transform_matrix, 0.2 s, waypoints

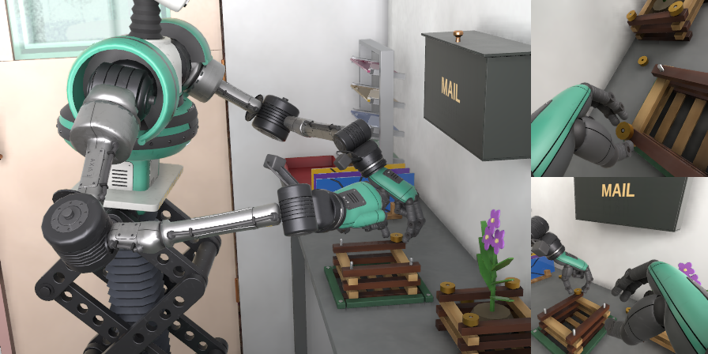R 454 -297 212, 7 70 -71, 84 34 43, 32, tips 15 23 125, 24 71 126, 6 70 125, -10 40 66, -22 39 59. L 547 -50 88, -1 0 -100, -91 41 1, 29, tips 14 -24 124, 24 -69 126, 6 -68 125, -9 -41 59, -21 -39 53. Base. Camera 402 -1432 641, -8 95 -29, 100 8 -4
right matrix: -0.542 0.837 0.071 0.454 0.622 0.343 0.704 -0.297 0.565 0.425 -0.707 0.212; gripper: 0.032; thumb: 0.015 0.023 0.125; index: 0.024 0.071 0.126; middle: 0.006 0.070 0.125; ring: -0.010 0.040 0.066; little: -0.022 0.039 0.059
left matrix: -0.406 -0.914 -0.010 0.547 -0.914 0.406 0.002 -0.050 0.003 0.009 -1.000 0.088; gripper: 0.029; thumb: 0.014 -0.024 0.124; index: 0.024 -0.069 0.126; middle: 0.006 -0.068 0.125; ring: -0.009 -0.041 0.059; little: -0.021 -0.039 0.053
base: 0.000 0.000 0.000

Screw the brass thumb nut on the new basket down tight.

right gripper: 0.033; ring: -0.010 0.040 0.065; little: -0.021 0.039 0.059
left matrix: 0.022 -1.000 -0.005 0.547 -1.000 -0.022 0.009 -0.051 -0.009 0.005 -1.000 0.088; thumb: 0.015 -0.024 0.124; ring: -0.010 -0.041 0.063; little: -0.021 -0.039 0.057
